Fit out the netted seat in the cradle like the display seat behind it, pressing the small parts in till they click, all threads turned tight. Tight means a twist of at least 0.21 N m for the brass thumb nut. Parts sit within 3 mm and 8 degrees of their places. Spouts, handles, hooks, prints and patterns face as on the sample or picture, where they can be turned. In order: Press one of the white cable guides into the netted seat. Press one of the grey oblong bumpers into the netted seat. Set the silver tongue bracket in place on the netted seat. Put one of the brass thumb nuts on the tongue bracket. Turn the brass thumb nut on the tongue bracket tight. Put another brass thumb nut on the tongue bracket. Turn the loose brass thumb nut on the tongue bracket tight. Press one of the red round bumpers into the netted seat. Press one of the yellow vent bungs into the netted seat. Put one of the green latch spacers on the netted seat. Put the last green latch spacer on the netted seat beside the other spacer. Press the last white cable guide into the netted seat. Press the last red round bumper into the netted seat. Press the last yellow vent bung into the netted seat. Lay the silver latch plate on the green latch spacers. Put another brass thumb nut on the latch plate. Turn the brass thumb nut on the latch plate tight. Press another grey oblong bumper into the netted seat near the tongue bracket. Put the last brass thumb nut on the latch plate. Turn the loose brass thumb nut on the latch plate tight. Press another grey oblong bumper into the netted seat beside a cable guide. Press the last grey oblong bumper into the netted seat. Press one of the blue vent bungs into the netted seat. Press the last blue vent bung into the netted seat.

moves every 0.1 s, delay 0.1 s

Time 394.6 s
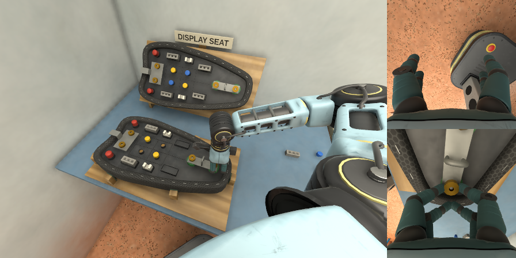C550 R523640322509600498524499597018t518483630i519517631m481504626r481495626e591563318 L427744197500600500554500584112t519566631i519434631m481434631r481566631e428615180 E471550

R499499497500521500500
R499499497500521500500
R499499497500521501500
R499499497500522501500
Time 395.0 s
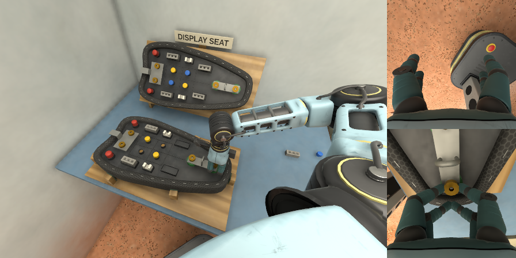C550 R522640321508600497544499590018t518483630i519517631m481504626r481495626e591564318 L427744197500600500554500584112t519566631i519434631m481434631r481566631e428615180 E471550

R499499497500522501500
R499499497500522500500
R498499497500521500500
R498499497500521500500
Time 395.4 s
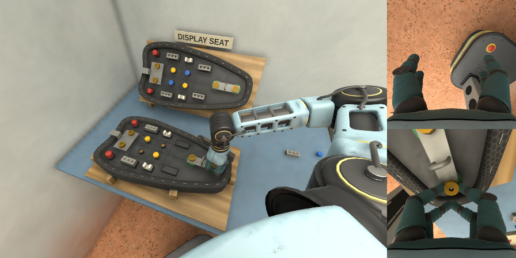C550 R522640320507600495566499575018t518483630i519517631m481504626r481495626e591564318 L427744197500600500554500584112t519566631i519434631m481434631r481566631e428615180 E471550

R498499497500522500500
R498499497500522500500
R498499497500522500500
R498499497500522501500t501535479m500466470r500534470
